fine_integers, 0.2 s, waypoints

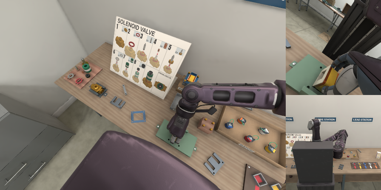R 254 -47 757, 0 -15 -99, -100 0 0, 41, tips 13 12 104, 20 66 105, 5 66 105, -8 34 48, -18 35 43. Base. Camera 107 34 1235, 42 26 -87, 53 -85 0
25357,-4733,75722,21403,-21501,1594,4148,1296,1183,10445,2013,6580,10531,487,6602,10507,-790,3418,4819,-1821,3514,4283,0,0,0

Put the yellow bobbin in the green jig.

25411,-5263,75488,22005,-22108,368,2653,1394,3300,10040,1902,5344,10340,526,5572,10294,-890,3518,4719,-1803,3519,4258,-3,-9,0
